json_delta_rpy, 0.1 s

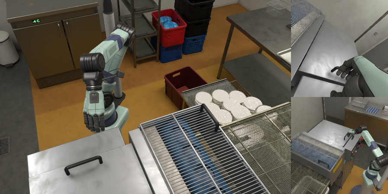R 336 228 1225, 10 4 -99, 88 47 11, 39, tips 15 19 125, 21 73 125, 4 74 125, -12 74 122, -27 77 109. Camera 814 624 2005, -63 -27 -73, -39 92 -1

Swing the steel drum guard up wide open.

{"arm": {"position": {"x": -12.7, "y": 17.0, "z": 2.1}, "rotation": {"roll": 0.1, "pitch": -0.9, "yaw": 4.4}, "grip": 0.37, "thumb": {"thumb_x": 0.0, "thumb_y": -4.7, "thumb_z": 1.0}, "index": {"index_x": 0.0, "index_y": 3.4, "index_z": 1.0}, "middle": {"middle_x": 0.0, "middle_y": 0.8, "middle_z": 1.0}}}
